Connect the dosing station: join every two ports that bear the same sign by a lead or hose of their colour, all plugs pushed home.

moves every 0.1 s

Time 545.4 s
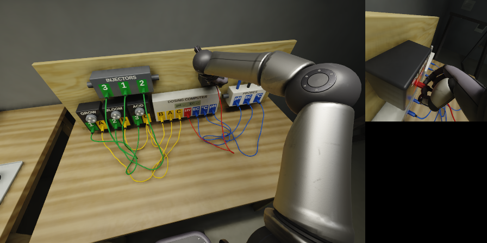C548 R533592388486585551599508514002t511528590i515547593m505538552r491537547e555538301 E488548

R494502507t506522485i506477480
hold
R493502506
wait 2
R495501504
R497500502t505517490i505481486
R498499500t502506497i502492496
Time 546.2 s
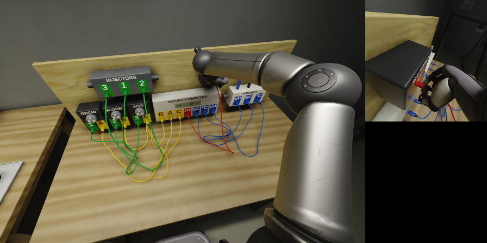C548 R533592388486585551599507514001t511529590i515547593m505538552r491537547e555538300 E488548

R499499498t500499500i500501500
R499499498t500498500i500502500
R499498498t500496500i499503500
R500491493t499495500i499503500
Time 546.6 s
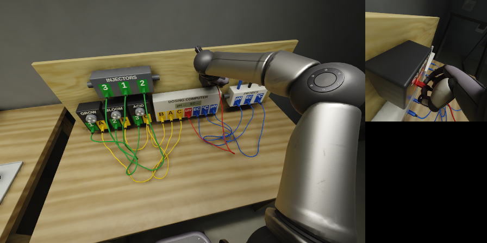C548 R534591387486585551599507515005t511527590i515550593m505538552r491537547e557537299 E488548

R502483486t501496500i499505499m500499503r500499502
R505480472502500500500t501495500i499508498m500498506r500499504
R508482460504501500500t502498501i499505499m500498506r500499504
R511487445506501501500i500502499m500499506r500499505
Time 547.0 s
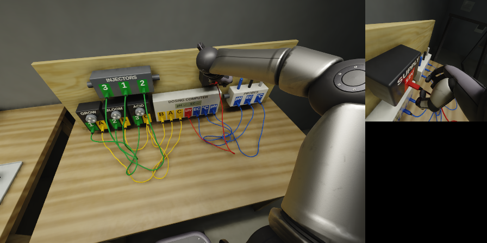C548 R536586379486584553599507515013t512522590i514558592m505536557r492536550e563533293 E488548

R512490437507501501500t502500501m500500504r500499504
R511493438506500501500t501500500m500501503r500499503
R509494447505500501500r500499502
R505496466m500500501
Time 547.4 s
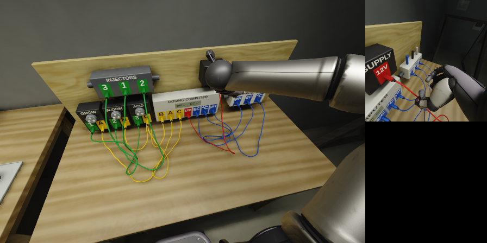C548 R540583360485579559599507515013t514522591i514557591m505537562r492534555e575530281 E488548

hold
R500500495
hold
hold
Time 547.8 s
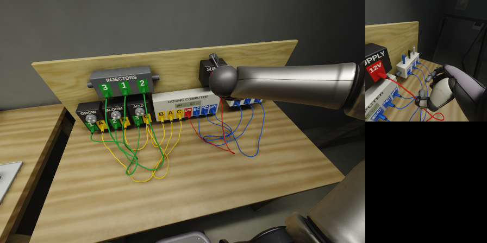C548 R540583356485579560599508515013t514522591i514557591m505536562r492534555e578530278 E488548

hold
R504504503509503498500t500491501i499508500
R508511507518505495500t499485504i498517505
R515519512528506492500t499482509i499521513e494506514
R519524515533505489500t499485511e492511521
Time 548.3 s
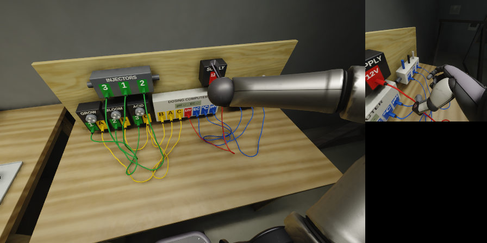C548 R542585358490571569599503512029t513511594i513570596m505536562r492534555e577531280 E488548

R524528518536498487500
R528530520536490486500i500501501
R532529520531480486500t500498501
R536527518525472486500
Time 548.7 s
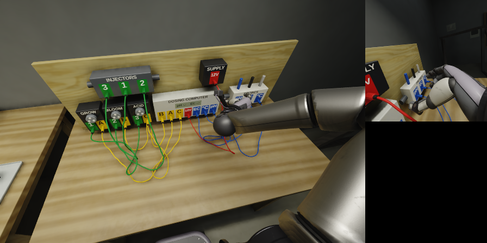C548 R553594366493536593597481515047t513499604i513581604m505536562r492534555e577537287 E488548

R541523514518466487500
R545520509511462488500e530515479
R551515502501461488500e524500471
R557510493490463488500e505482477
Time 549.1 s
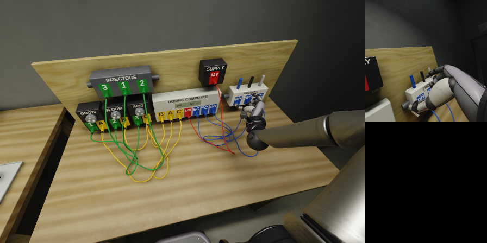C548 R567601370458523588580464548048t513498604i513581604m505536562r492534555e586543282 E488548

R563503481478471488500e478460487
R565494471468481488500e453449500
R562485465462492489500e435450510
R555479463461501491500e434461512
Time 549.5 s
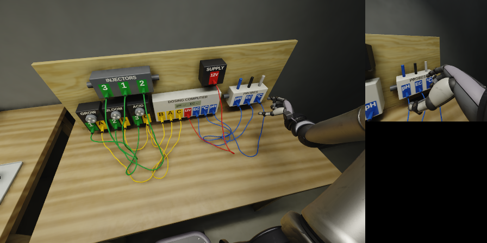C548 R587602362442553562558474577048t513498604i513581604m505536562r492534555e575529279 E488548

R545479466465506493500e446474510
R534483472472506495500
R520489482482504497500
hold
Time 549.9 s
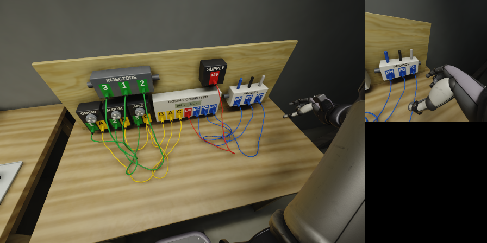C548 R601597352449575542562497579048t513498604i513581604m505536562r492534555e561522282 E488548

hold
hold
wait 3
R499500500
R498500501
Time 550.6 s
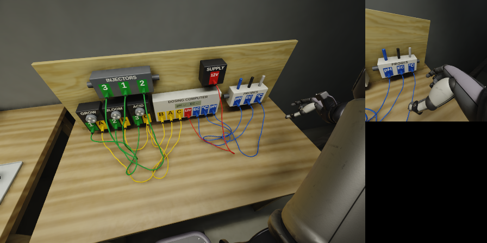C548 R602597351450576540562499579048t513498604i513581604m505536562r492534555e559522282 E488548

hold
hold
hold
hold
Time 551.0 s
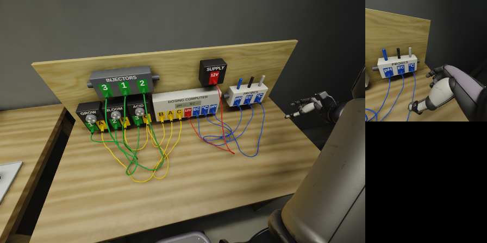C548 R602597351450576540562499579048t513498604i513581604m505536562r492534555e559522282 E488548

hold
hold
hold
hold
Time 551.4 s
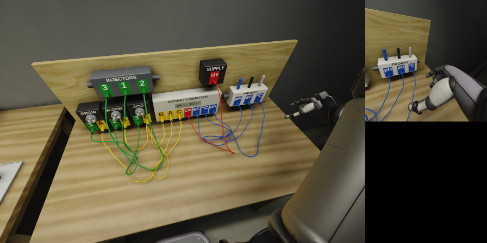C548 R602597351450576540562499579048t513498604i513581604m505536562r492534555e559522282 E488548

hold
hold
hold
hold
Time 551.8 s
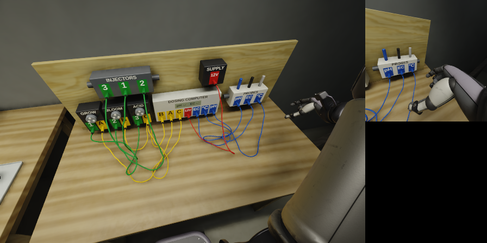C548 R602597351450576540562499579048t513498604i513581604m505536562r492534555e559522282 E488548

done
